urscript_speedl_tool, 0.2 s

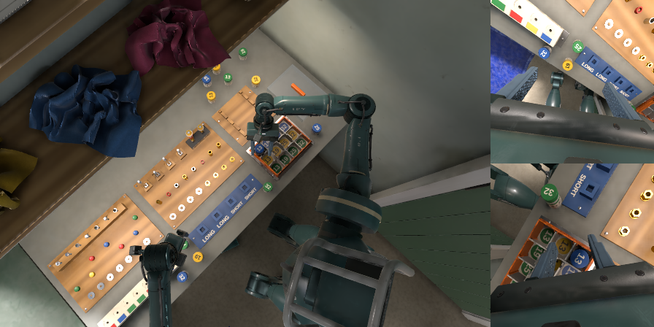R 55 1152 311, -2 84 -54, -100 0 4, 52. L -214 1007 -47, 0 100 0, 38 0 93, 110. Base. Camera 1239, 0 97 23, 100 0 0

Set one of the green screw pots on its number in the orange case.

speedl(in_tool([0.198, -0.062, 0.130, -0.21, 0.03, 0.33]), a=5) # right
rq_move(135) # right
speedl(in_tool([0.000, 0.000, 0.000, 0.00, 0.00, 0.00]), a=5) # left
rq_move(0) # left
set_base([0.000, 0.000, 0.00])
